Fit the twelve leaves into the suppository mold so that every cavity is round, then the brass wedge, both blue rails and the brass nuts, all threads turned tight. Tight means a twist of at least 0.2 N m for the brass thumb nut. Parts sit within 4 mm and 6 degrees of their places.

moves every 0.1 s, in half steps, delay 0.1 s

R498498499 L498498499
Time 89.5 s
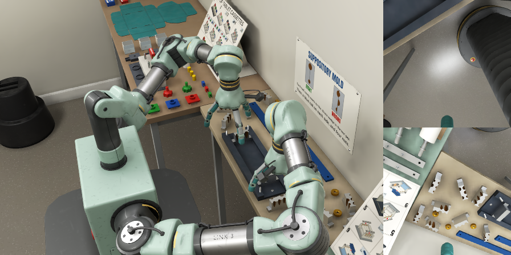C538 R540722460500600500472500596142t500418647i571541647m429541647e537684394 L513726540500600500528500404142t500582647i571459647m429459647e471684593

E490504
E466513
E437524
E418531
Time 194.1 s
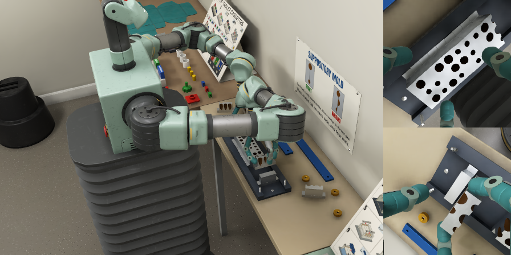C538 R539763540512590459476543587053t500470644i534515646m466515646e546693497 L532767589506593463515463408085t500550647i544475646m456475646e482704662

R484508549 L453496657496522501500
R491504524 L438498651496522501500
L429498648496522501500
R498498501 L427498646498520499500
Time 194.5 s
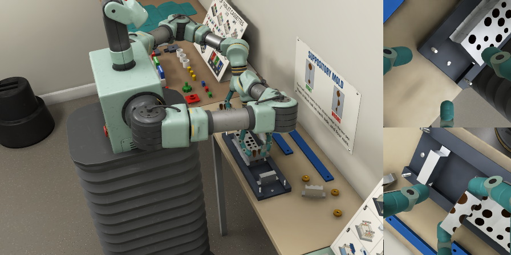C538 R536765551512590459475543587053t500470644i534515646m466515646e544695508 L526766613502592461504460408085t500550647i544475646m456475646e466700673

L430496638498520499500
L437496628498518499500
R499496498500498500500 L450496604498514501500
L463498579498512501500
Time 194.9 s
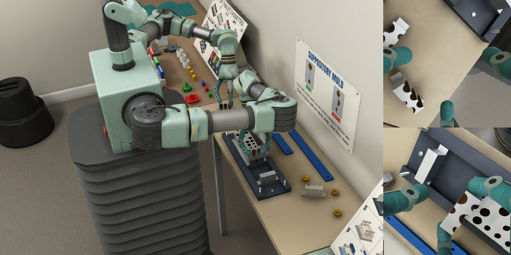C538 R536765551512591459475542587053t500470644i534515646m466515646e544695508 L516766635498591459495459409085t500550647i544475646m456475646e451696680

L479498546
L489498524
hold
hold
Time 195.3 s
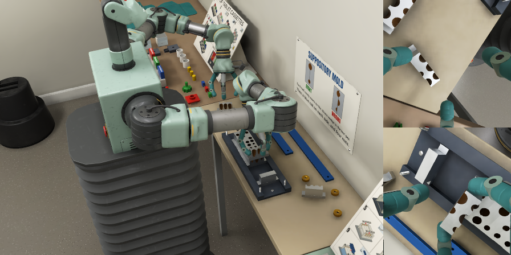C538 R536765551512590459475543587053t500470644i534515646m466515646e544695508 L511766645496591458490458410085t500550647i544475646m456475646e446695681

hold
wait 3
R499498496 L500496494
L500496492
hold
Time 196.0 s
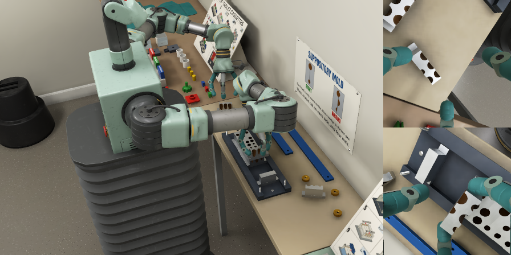C538 R536765551512590459475543587053t500470644i534515646m466515646e544695508 L511766646495591458490458410085t500550647i544475646m456475646e446695681

hold
hold
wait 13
R499508498 L497510495t500499500i499500500m501501500
R498520499498502499500 L496524493t500495500i494503500m506503500
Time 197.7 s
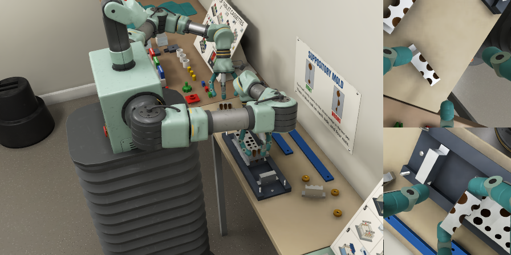C538 R536765551512590459475543587053t500470644i534515646m466515646e544695508 L511766645495591458490458410085t500550647i544475646m456475646e446695681

R498534499e494516513 L496544493t500497500i497502500m503502500
R498542499e494518515 L496558493t500496500i495503500m505503500
R499544498 L497560495t500499500i500500501m499500500
R497542497 L497554495t500496500i497502500m503502500
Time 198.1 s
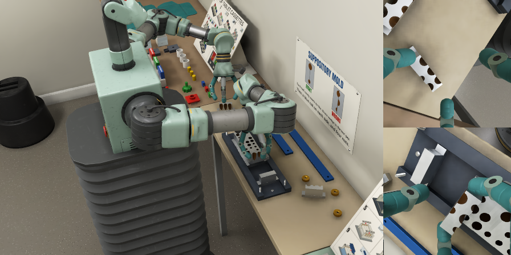C538 R536770551512590458475544587053t500470644i534515646m466515646e543698510 L511773645495591458490458410076t500547647i540477646m461477646e447698681

R499534498 L499540498t500488500i490506500m510506500
R498528499 L499524496t500488500
R498520501 L499512498t500492500i493504500m507504500
R497512503 Lt500500499i497501499m503501499
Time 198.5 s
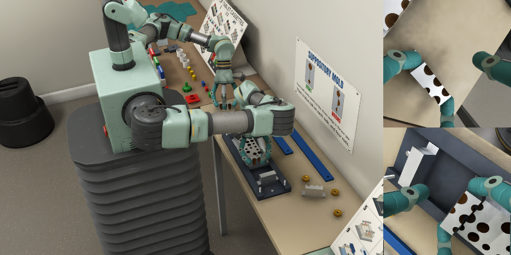C538 R536775551512590458475544587053t500470644i534515646m466515646e543701510 L511779644495591458490458410061t500537647i535481647m466481647e448700680

R496506505 L498500499t500499499i492502498m507502498
Ri489497497 Lt500495498i488505496m512505496
R496502501t500496501i493500499m507500499 L498498499
Rt500488502i502505500m498505500 L498496499t500496499m511504497
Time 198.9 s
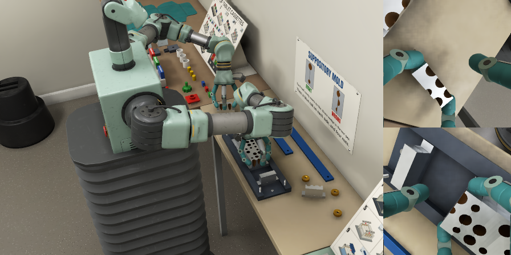C538 R536777552512590458476544587053t500470644i534515646m466515646e542702511 L511780645495591458490458410058t500534646i534483646m466483646e448701680

Rt500483502i508508501m492508501 L499484498
Ri508509501m492509501 L499468498
R499496498i507507501m493507501 L499448498
R499494498i503503500m497503500 L499432496
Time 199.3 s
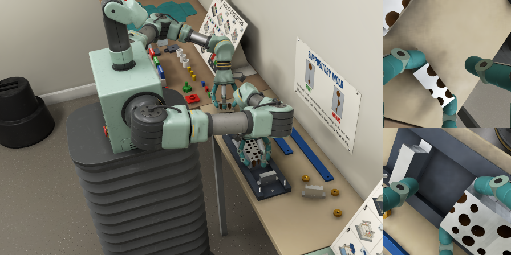C538 R535778552512590458476544587074t500455646i539521647m461521647e542703511 L511779645495591458490458410054t500530645i534485646m466485646e448700680

R499484498t500497501i503502500m497502500 L504422480500498500500
R502470494 L514418458500496500500
R513452485500504500500 L532434426500492500500
R527440470500510500500t500499500 L550454398500488500500
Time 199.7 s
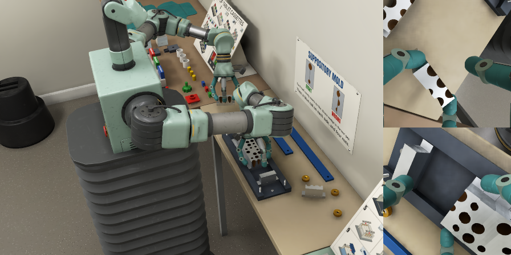C538 R535776552512590458475543587083t500451647i543525647m457525647e542702511 L512769643496591458491458410054t500530645i534485646m466485646e447696681

R552444448500520500500 L568470370500484500500
R573458427500526500500 L580480350500482500500
R596472405502534501500 L589484340500482500500
R610482392502538501500 L591486335500480500500
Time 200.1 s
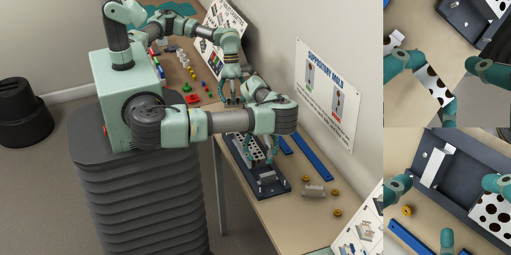C538 R542768546509590457482543588085t500450647i544525647m456525647e545695504 L521763626499591458498458409054t500530645i534485646m466485646e458697678

R618490384502542499500 L580490329500480500500
R619494382502542499500 L562492324501480498500
R613496387501542498500 L536496317501480498500
R603496394501538498500 L514500313499480498500
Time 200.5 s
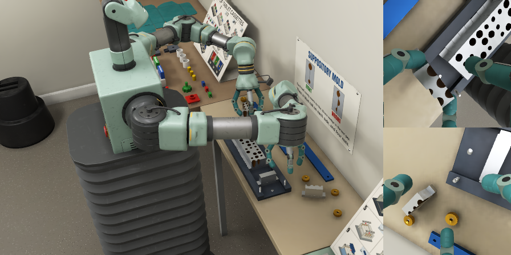C538 R559767530499591458501542591085t500450647i544525647m456525647e547693488 L534762601502591458507458409054t500530645i534485646m466485646e476701667

R583496413500530500500 L500504309499478498500
R563498433501522498500 L496506310498478499500
R539498459501514498500 L496508318498480499500
L497508335500482500500
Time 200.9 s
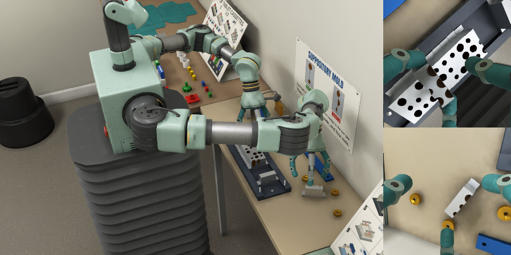C538 R573767516492591459517542589085t500450647i544525647m456525647e546692480 L536763573508591459516458411054t500530645i534485646m466485646e490706654

L499508366501486498500
L501506401501488498500
R498496499500500500500 L501504440
L501500469498496499500
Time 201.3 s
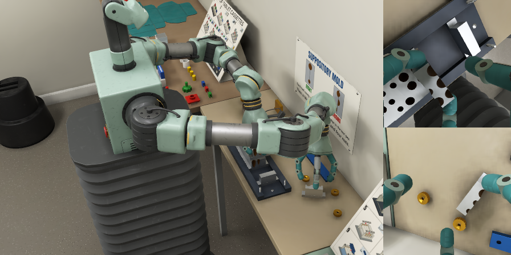C538 R576767513491591459520542589085t500450647i544525647m456525647e546692479 L537765550511591460524458412054t500530645i534485646m466485646e501710638

L499498489
hold
hold
hold
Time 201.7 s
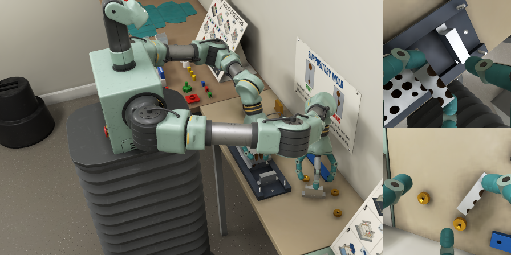C538 R576767513491591459520542589085t500450647i544525647m456525647e546692479 L537765546512591459525458413054t500530645i534485646m466485646e503711634

hold
R495498503 L497496503
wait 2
R495496503 L497496503
hold
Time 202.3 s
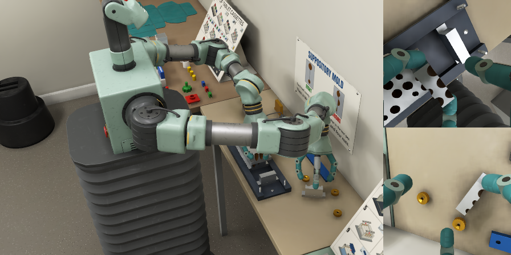C538 R576767513491591459520542589085t500450647i544525647m456525647e546692479 L537765546512591459525458413054t500530645i534485646m466485646e502711635

hold
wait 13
R498510499t500501500i498499500m502499500 L496508501504500499500
R498524499t500505499i493496499m506496499 L496520501506500500500
R498544499t500501500i499499500m501499500 L496534501
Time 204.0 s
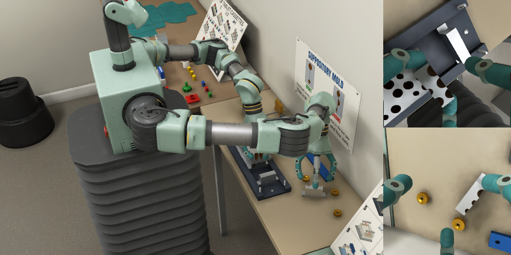C538 R576767514491591459520542589085t500450647i544525647m456525647e546692479 L537765547512591460525458413054t500530645i534485646m466485646e502711635

R498556499t500506499i494497499m506496499 L498544501504498501500
R498558499498498499500t500501500i501501500m500501500 L498544501
R498552501t500504500i496498500m504498500 L498542501
R498538501t500510500i491495500m509495500 L498534501
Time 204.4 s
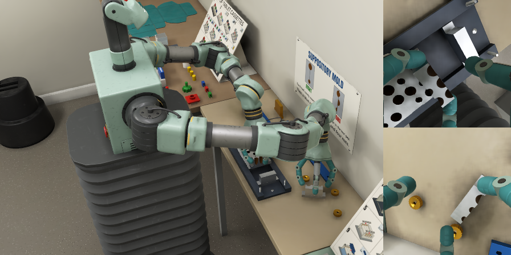C538 R576775513491591459520542589074t500455646i539522646m461522646e546698481 L537771547512592462526460412054t500530645i534485646m466485646e502714633

R496524501t500512500i490494500m510494500 L495528503
Rt500508500i494496500m506496500 L495520505
Rt500499499i497499499m503499499 L495512505
R498502499t500500499i493498498m507498498 L496506507
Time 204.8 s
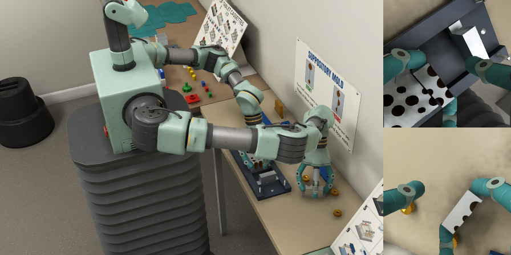C538 R576780514491590458519543588059t500465646i534518647m466518647e545701482 L537777547512592462526460412054t500530645i534485645m466485646e501717633

Rt500504498i488495497m512495497
R498500501 L498500506t500504501i494500499m506500499
R498496501 L497500503t500512502i502495501m498495501
R498484501t500501500 L498500501t500516502i508492501m493492501
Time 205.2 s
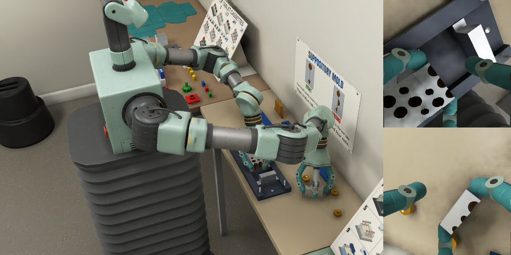C538 R576780514491591458519543588056t500467645i534516646m467516646e545701482 L537778548512592462526460412054t500531645i534485645m466485646e500717634

R498470501 L498498501t500514501i508491501m492491501
R498448501 Li507493500m493493500
R496432499 L498494499t500502500i502497500m497498500
R492420491500488500500 L498482499t500503500i503498500m497498500
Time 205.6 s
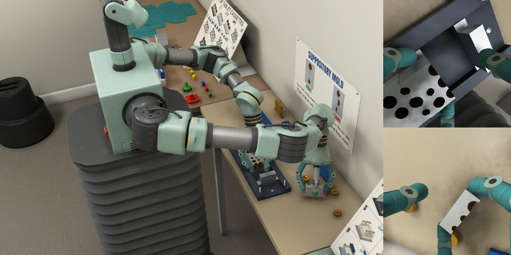C538 R576776514491590458519543588055t500468645i534515646m466515646e546698481 L537778548512592462526460412080t500548647i541476647m458476647e500717634

R485418481500472500500 L498470501
R474434466500448500500 L497450518500494500500
R464454450500426500500 L495440538500484500500
R455472437500406500500 L494446571498468499500
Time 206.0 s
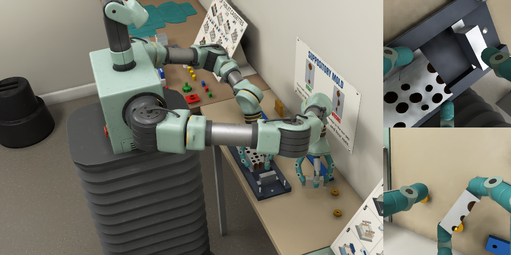C538 R575766512496591458509542590055t500468645i534515646m466515646e546691476 L537775548512592462526460412084t500550647i543475647m457475647e501715634

R450482428499390502500 L494460602497454497500
R447486423499382502500 L494476631495440496500
R446490420499378502500 L493482650495432496500
R446490418500378500500 L491486662495428496500
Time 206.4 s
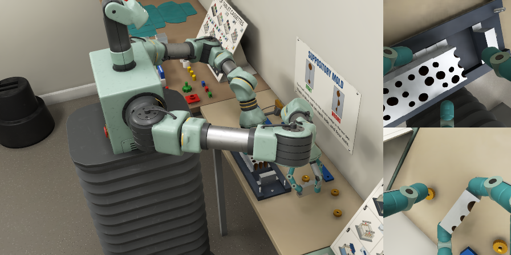C538 R569763501518591462462542582055t500468645i534515646m466515646e542684460 L537768561520591464543459420085t500550647i544475647m456475647e495712646

R448490419500376500500 L492488666495426496500
R453486418500376500500 L492492666497424497500
R457486419500378500500 L494494667497424495500
R454486420500384500500 L494496667497424495500
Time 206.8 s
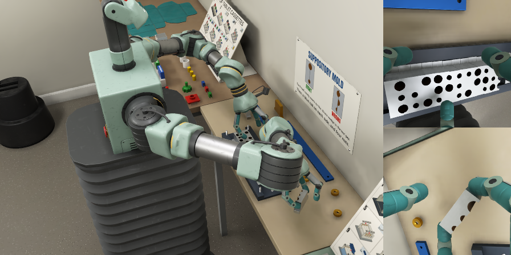C538 R562762488539591484417542535055t500468645i534515646m466515646e526681430 L537766589536590474572456447085t500550647i544475647m456475647e474713665

R450488426500394500500 L494498667498424493500
R453490439501412498500 L494498667498424493500
R457492453501434498500 L495496665500424494500e420484542
R472492473501458498500 L497496657500428494500e432482533
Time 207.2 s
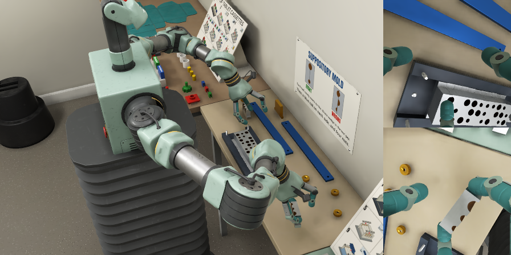C538 R556760478542591504410542492055t500468645i534515646m466515646e508682414 L536766612545588487585453475085t500550647i544475647m456475647e463712672

L496498645499434496500
R493496496 L498498618499446496500
L498500589501458496500
L497500555
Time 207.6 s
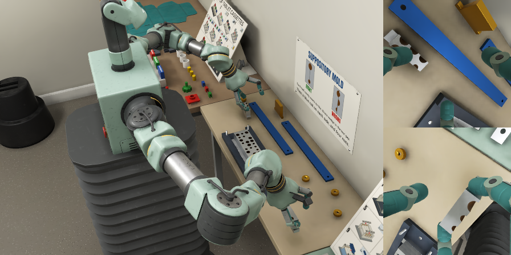C538 R553760475541590512413543476055t500468645i534515646m466515646e499684408 L536766635549587503587451507085t500550647i544475647m456475647e452710676

hold
L497496512
hold
hold
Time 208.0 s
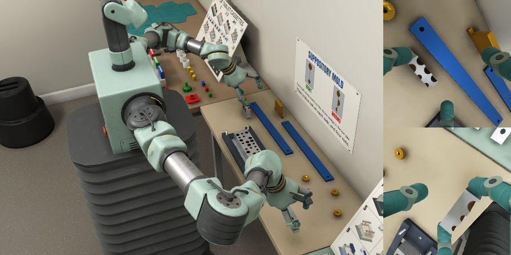C538 R553760475541590512413543475055t500468645i534515646m466515646e499684408 L536766642549587509585450516085t500550647i544475647m456475647e450709677

hold
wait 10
L501510498i499500500
L501524496t500496500i495503500m505503500
L501544496t500497500i497501500m503502500
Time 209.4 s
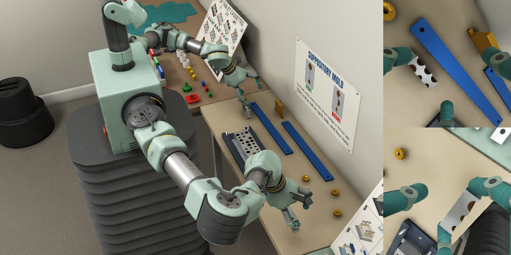C538 R553760475541590512413543476055t500468645i534515646m466515646e499684408 L536767642549587509585450516085t500550647i543475647m456475647e450710677

L501558498498498499500t500496500i496503500m505503500
L498560499t500499500i499500500m501500500
L498554499t500496500i497502500m503502500
L498540499t500488500i490506500m510506500
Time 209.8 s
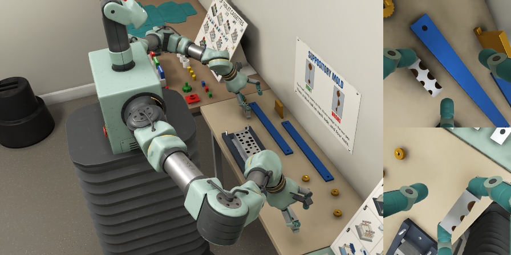C538 R553760475541590512413543476055t500468645i534515646m466515646e499684408 L537775641549587509585450516076t500546647i540477647m460477647e450715675

L498526499t500488500i490506500
Lt500492500i493504500m507504500
Lt500499499i496501499m504501499
L496502499t500498498i492503497m508503497
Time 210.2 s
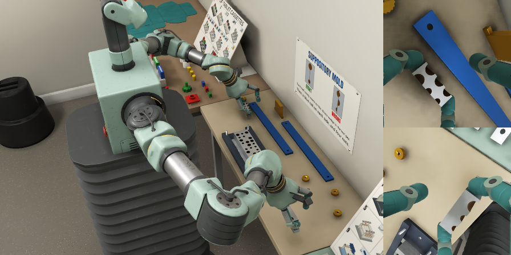C538 R553760475541590512413543475055t500468645i534515646m466515646e499684408 L537779641549587509585450517059t500535647i534482647m466482647e450716675

Lt500495498i487505496m512505496
hold
L496496501i488504497
L496484501
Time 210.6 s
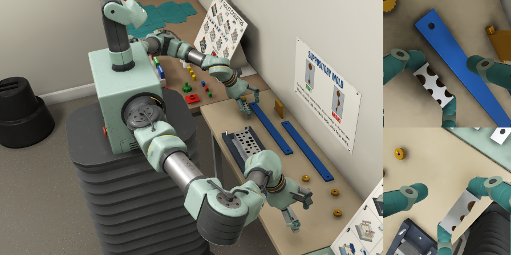C538 R553760475541590512413543476055t500468645i534515646m466515646e499684408 L537780641549587509585450517054t500531645i534484646m466484646e450717675

L496468501
L498448501
L499432498
L501422484500492500500
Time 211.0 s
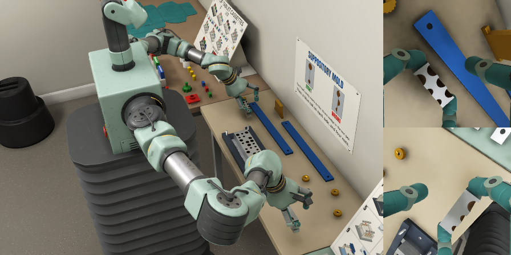C538 R553760475541590512413543475055t500468645i534515646m466515646e499684408 L536776641549587509585450517054t500530645i534485646m466484646e450714676

L504420466500482500500e547466497
L509436446500472500500e580448488
L515458434499466502500e608424479
L518476428500462500500e626408465
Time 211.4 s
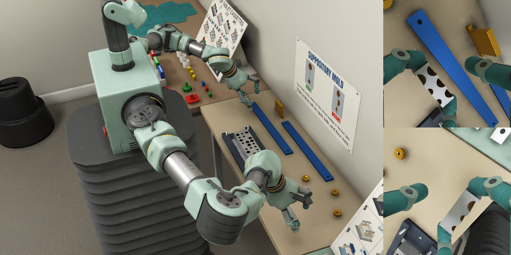C538 R553760475541590512413543476055t500468645i534515646m466515646e499684408 L537766637549587512584450522054t500530645i534485646m466485646e455710676

L513484412499452502500e653396438
L503484388502440501500e675400404
L493484363502428501500e690408367
L487484347502420501500e691420326
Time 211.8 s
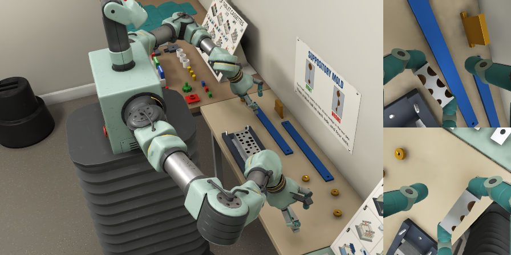C538 R553760475541590512413543476055t500468645i534515646m466515646e499684408 L540763624544587522577451541054t500530645i534485646m466485646e476696668

L486486338502414501500e675428300
Re505498504 L487490334502412501500e649446284
L489492333502412501500e618464284
L492496331500412500500e591494291
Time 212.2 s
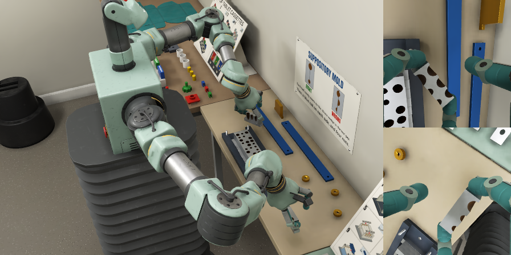C538 R553760474541591512413543476055t500468645i534515646m466515646e499684408 L538762601530587539553451569054t500530645i534485646m466485646e504684641

L493500334500412500500e564516304
L496506332500414500500e542540315
L496508339500416500500e526546322
L498508348498422499500e511550339
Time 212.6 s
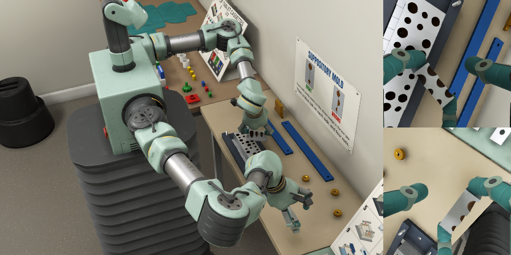C538 R553760474541591512413543476055t500468645i534515646m466515646e499684408 L537762576509587549516450585054t500530645i534485646m466485646e516685611

Re506498502 L497506370498432499500e500540361
L496508399498448499500
L496508432498464499500
L496502462
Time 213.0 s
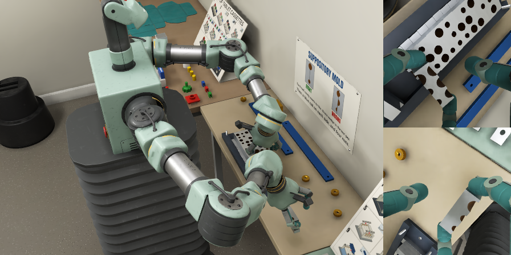C538 R553760474541591512413543476055t500468645i534515646m466515646e499684408 L537764553489586549481450584054t500530645i534485646m466485646e517692585

hold
hold
hold
hold
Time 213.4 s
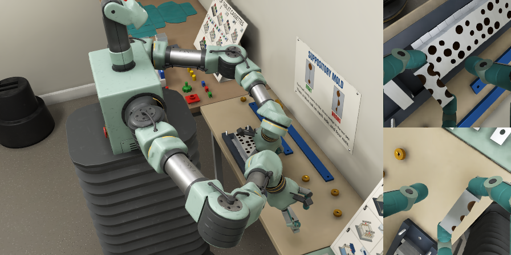C538 R553760474541590512413543475055t500468645i534515646m466515646e499684408 L537764550486587548476450583054t500530645i534485646m466485646e516693583

hold
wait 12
L495510503496498499500
L493522502492498498500
L493536502
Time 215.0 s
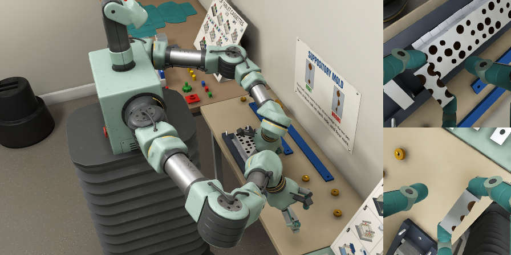C538 R553760474541590512413543476055t500468645i534515646m466515646e499684408 L536766550486587546476451584054t500530645i534485646m466485646e516694584

L495544503
L495544503
L496542501
L496534501
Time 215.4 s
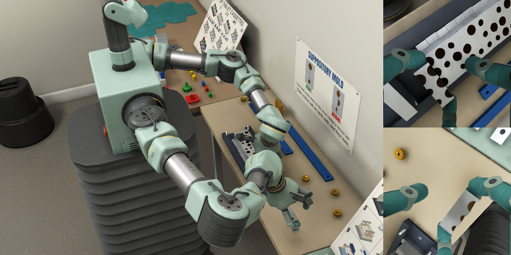C538 R553760475541590512413543476055t500468645i534515646m466515646e499684408 L536772550486588545475453585054t500530645i534485646m466485646e516698585

L497528503
L496520505
L496512507
L495506509
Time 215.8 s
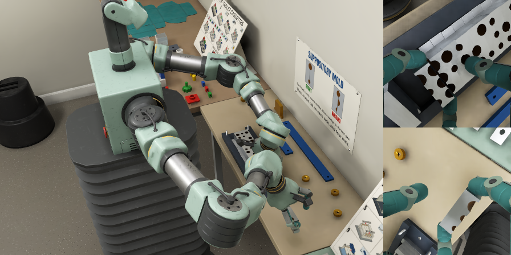C538 R553760474541590512413543476055t500468645i534515646m466515646e499684408 L536777550486588545475453585054t500530645i533485645m466485646e515702584

L495502509i489502498
Lt500504501i494500499m507500499
L497500503t500512502i502495501m499495501
Lt500517502i508492501m493492501
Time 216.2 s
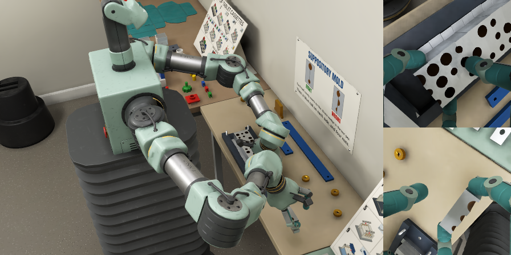C538 R553760474541590512413543476055t500468645i534515646m466515646e499684408 L536777551486588545475453585058t500534646i534484646m466484646e515702585

Li508491501m492492501
Li507493500m492494500
L496494501t500502500i502497500m497498500
L496482501t500503500i503498500m497498500
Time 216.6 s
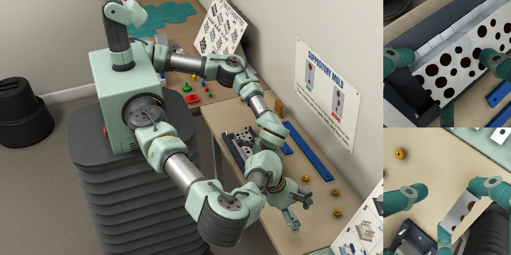C538 R553760475541590512413543475055t500468645i534515646m466515646e499684408 L536778551486588545475453585081t500547647i542475647m458476647e515703585

L498468501500502500500t500503500
L499454510498512499500
L500446521496530499500i501500500
L504452538494556498500
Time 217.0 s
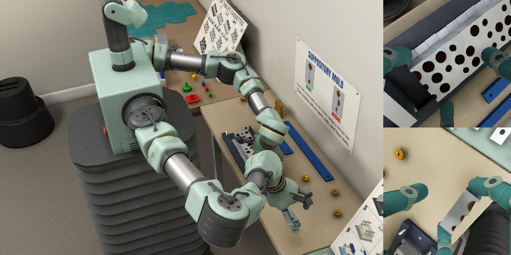C538 R553760474541590512413543476055t500468645i534515646m466515646e499684408 L536773551488589545477454586085t500550647i544474647m457475647e516700586

R496496505 L507466554492580500500
R500496521500510500500 L512478568489604501500
R504494543498524499500 L513486579489620503500
R517492578498546501500e621484586 L516486584488630505500
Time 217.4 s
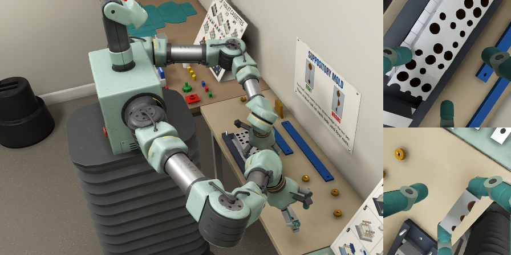C538 R553760475541590511412543477055t500468645i534515646m466515646e500684408 L538769559506591542515458589085t500550647i544475647m457475647e517693596

R526492613498568499500e668480633 L517488588490634507500
R514492639498586499500e689482683 L518488590491634510500
R493494654499600498500 L518490590491634510500
R465498659501608498500 L518490588492634512500
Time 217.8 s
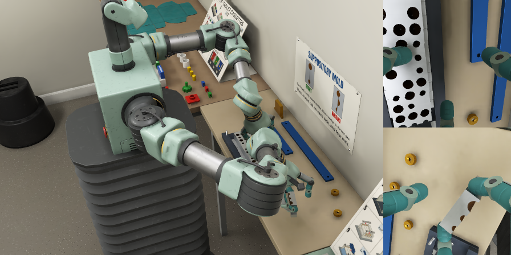C538 R556760494541591493410542514055t500468645i534515646m466515646e528681433 L543767573528594521576465554085t500550647i544475647m457475647e512684624

R447502657501612498500e624524743 L517490588494636513500
R436508652501610498500e591524742 L517490586499634512500
R433514647498608499500e561536723 L518492582499632512500
R439518632498598499500e535542693 L521492579501624511500
